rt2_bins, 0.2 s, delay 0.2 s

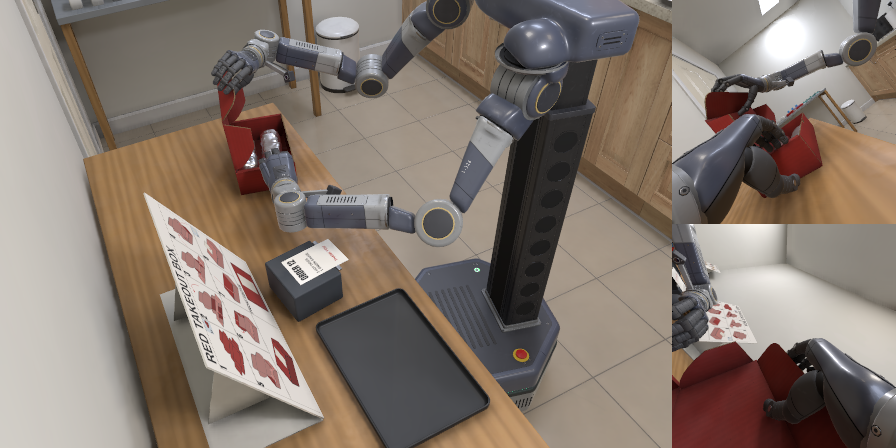R 648 -161 229, 70 59 -40, -15 68 72, 63, tips 21 11 124, 20 89 125, 4 87 125, -12 88 122, -27 90 109. L 543 -33 60, 4 -68 -73, -3 73 -68, 50, tips 15 -15 125, 21 -79 125, 4 -80 125, -12 -80 122, -27 -82 109. Base. Camera 579 1101 916, -10 -73 -67, -98 19 -6

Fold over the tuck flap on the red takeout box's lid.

0 125 127 120 123 107 129 32 127 125 127 128 129 128 128 129 128 128 130 128 128 129 128 128 128 128 128 128 128 162 128 128 128 128 128 128 128 128 128 128 128 128 128 128 128 128 128 128
